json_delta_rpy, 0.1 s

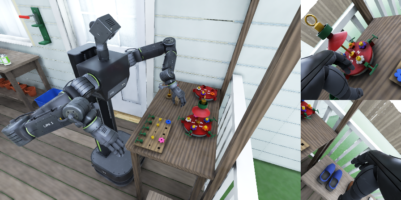R 402 -380 248, 0 0 -100, 99 17 0, 81, tips 13 -10 103, 18 89 104, 3 90 105, -11 90 102, -24 88 86. L 491 135 124, 6 0 -100, -99 15 -6, 41, tips 13 -13 105, 20 -66 105, 5 -66 105, -8 -34 55, -18 -33 50. Base. Camera 711 -630 774, -38 68 -62, 88 48 0

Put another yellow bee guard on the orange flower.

{"left": {"position": {"x": -9.5, "y": -20.5, "z": -9.9}, "rotation": {"roll": 0.5, "pitch": -0.1, "yaw": -0.5}}}
